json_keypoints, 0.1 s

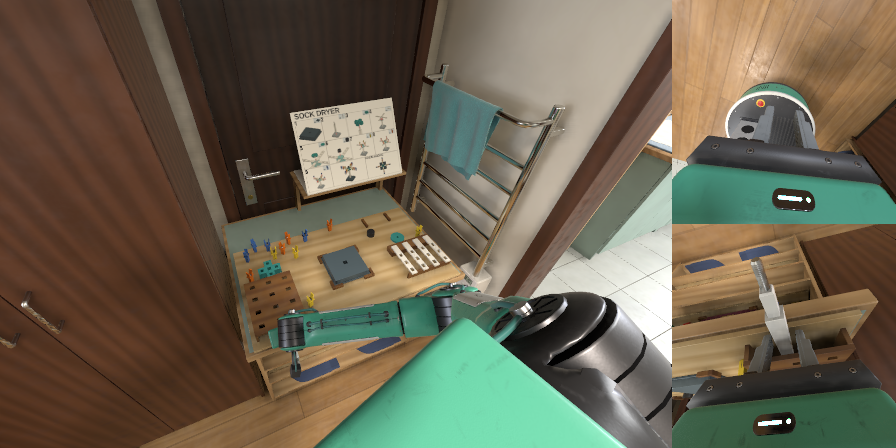R 555 -209 829, 48 -12 -87, 26 96 1, 34. L 5 402 704, 0 0 -100, 100 3 0, 30. Base. Head -38 42. Camera 118 -52 1658, 59 -46 -66, -61 -79 0
{"right": {"points": [497.1, -195.3, 933.2, 547.5, -235.6, 828.5, 561.7, -183.3, 829.2]}, "left": {"points": [5.1, 401.9, 824.1, 29.8, 402.3, 704.0, -20.2, 400.9, 704.1]}, "base": [0.0, 0.0, 0.000], "head": [-0.656, 0.725]}

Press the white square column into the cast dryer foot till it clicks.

{"right": {"points": [497.3, -195.7, 933.4, 547.8, -235.9, 828.7, 562.0, -183.6, 829.4]}, "left": {"points": [4.9, 401.8, 824.0, 29.7, 402.3, 704.0, -20.3, 400.9, 704.1]}, "base": [-0.2, 0.2, 0.000], "head": [-0.655, 0.726]}
